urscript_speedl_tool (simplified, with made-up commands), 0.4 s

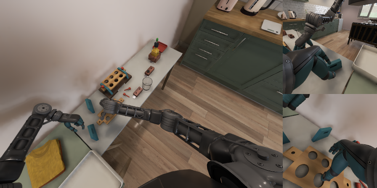R -273 736 227, 0 100 0, -77 0 64, 83, tips 15 -2 125, 24 95 125, 6 96 125, -10 40 66. L -414 668 58, 19 83 -53, -94 1 -33, 18, tips 15 -23 125, 15 -69 125, 6 -44 75, -10 -41 66. Base. Camera 1654, 0 90 43, 100 0 0

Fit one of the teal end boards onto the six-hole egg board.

right: speedl(in_tool([-0.001, 0.000, 0.013, 0.00, 0.00, -0.02]), a=5)
right: rq_move(35)
right: set_thumb([0.000, 0.000, 0.000])
right: set_index([0.000, 0.000, 0.000])
right: set_middle([0.000, 0.000, 0.000])
right: set_ring([0.000, 0.000, 0.000])
left: speedl(in_tool([0.003, -0.016, 0.009, 0.02, -0.01, -0.06]), a=5)
left: rq_move(208)
left: set_thumb([0.000, 0.000, 0.000])
left: set_index([0.000, 0.000, 0.000])
left: set_middle([0.000, 0.000, 0.000])
left: set_ring([0.000, 0.000, 0.000])
set_base([0.000, 0.000, 0.000])
